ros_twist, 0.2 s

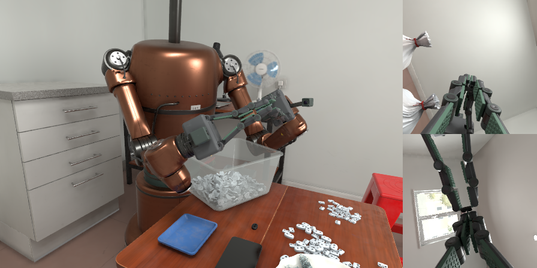R 738 75 938, 37 79 49, -45 -31 84, 2. L 711 112 938, 75 -64 16, -46 -32 83, 17. Camera 1235 -217 1022, -93 28 -25, 28 96 2

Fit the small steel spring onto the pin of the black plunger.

right_twist: {linear: {x: 0.007, y: 0.000, z: 0.003}, angular: {x: 0.00, y: 0.00, z: 0.00}}
right_gripper: {position: 0.001}
left_twist: {linear: {x: 0.000, y: 0.000, z: 0.000}, angular: {x: 0.00, y: 0.00, z: 0.00}}
left_gripper: {position: 0.010}
